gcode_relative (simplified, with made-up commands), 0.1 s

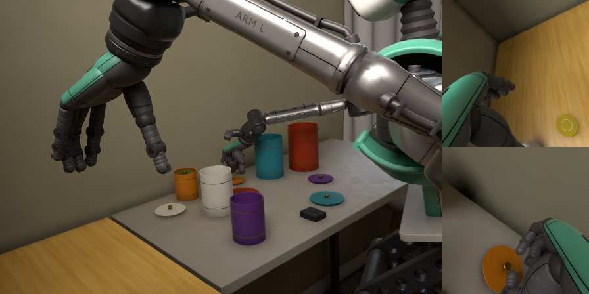R 626 -319 32, 4 -2 -100, 92 -40 4, 14, tips 17 26 106, 17 67 108, 7 43 74, -10 40 66, -21 39 59. L 356 496 346, -1 -1 -100, -100 -1 1, 96, tips 15 12 123, 21 -106 124, 4 -106 125, -13 -107 122, -28 -104 102. Base. Camera 24 850 477, 47 -85 -26, -88 -46 -8

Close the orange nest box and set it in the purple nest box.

T1 G91 G1 X0.1 Y-0.9 Z-7.8 A0.0 B0.0 C0.0 S6.9
